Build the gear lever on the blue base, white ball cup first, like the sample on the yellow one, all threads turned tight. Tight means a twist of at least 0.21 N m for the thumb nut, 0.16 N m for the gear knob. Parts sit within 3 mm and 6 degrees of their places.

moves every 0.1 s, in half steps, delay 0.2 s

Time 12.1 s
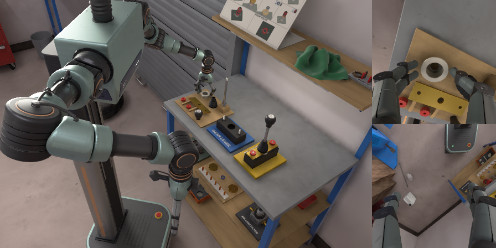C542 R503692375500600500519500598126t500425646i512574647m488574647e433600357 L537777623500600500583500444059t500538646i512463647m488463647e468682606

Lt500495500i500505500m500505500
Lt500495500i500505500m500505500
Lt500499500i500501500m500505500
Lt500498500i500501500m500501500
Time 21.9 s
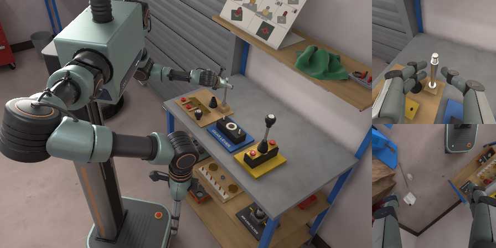C542 R503692375500600500519500598126t500425646i512574647m488574647e433600357 L561739591549559565580500440024t500521646i512480647m488480647e455704573

Lt500495500i500506500m500506500
Lt500495500i500506500m500506500
Lt500495500i500506500m500506500
Lt500499500i500501500m500506500
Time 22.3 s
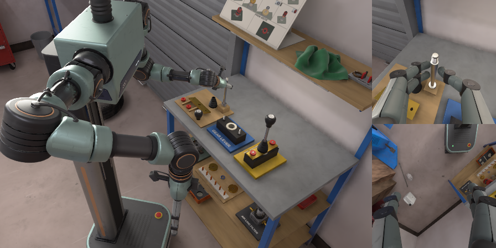C542 R503692375500600500519500598126t500425646i512574647m488574647e433600357 L561739591549559565580500440012t500515646i512487647m488486647e455704573

Lt500497499i500504498m500502499
Lt500492496i500507496m500505497
Lt500486494i500511495m500508496
L499482502t500485493i500511495m500509495
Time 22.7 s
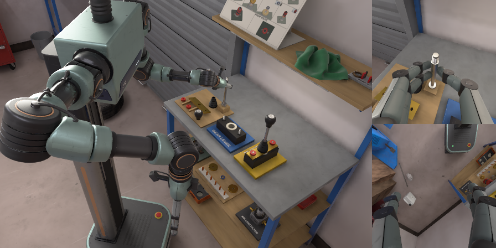C542 R503692375500600500519500598126t500425646i512574647m488574647e433600357 L560739591549559565580500440008t500514646i512488648m488490648e455704573

L499452502t500486494m500509496
L499430492500502500500
L499430473500508500500t500487494
L497446459499516502500i500511496
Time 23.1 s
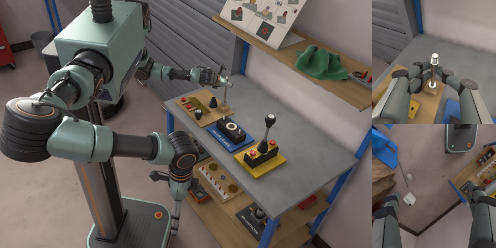C542 R503692375500600500519500598126t500425646i512574647m488574647e433600357 L561735591548559564580500440005t500512645i512489647m488491646e455703574

L497468459497526503500
L498482465496532505500
L497488469493534505500
L498490470493536505500i500513494m500507497
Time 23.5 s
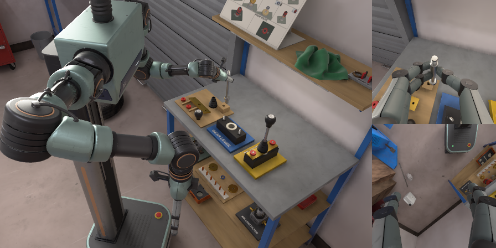C542 R503692375500600500519500598126t500425646i512574647m488574647e433600357 L561724584555561558573500431005t500512645i512489647m488491646e454703574

L498490470496536505500
L497490472497536503500
L497488472497536503500
L497488472499536504500
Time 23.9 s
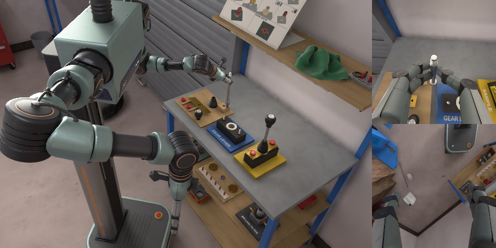C542 R503692375500600500519500598126t500425646i512574647m488574647e433600357 L561723576565565540553500415005t500512645i512489647m488491646e451700582

L499488473500536503500
L497490475499538502500
L497490475497538500500
L497490475498536499500
